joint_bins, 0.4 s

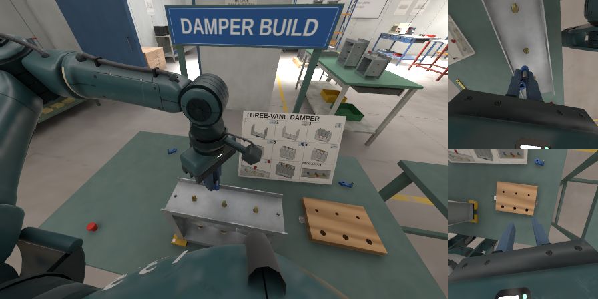R joints 106 100 -82 123 100 -94 4, 334 -421 322, 28 10 -96, 34 -94 0, 35. L joints 110 33 -97 126 106 -84 -29, 320 84 271, 1 0 -100, -87 50 0, 13. Torso joints 479. Base. Head 11 42. Camera 111 16 574, 73 14 -67, 19 -98 0

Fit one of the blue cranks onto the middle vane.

128 128 128 128 128 128 128 82 124 99 130 129 125 136 113 0 128 128 128 128 128 128
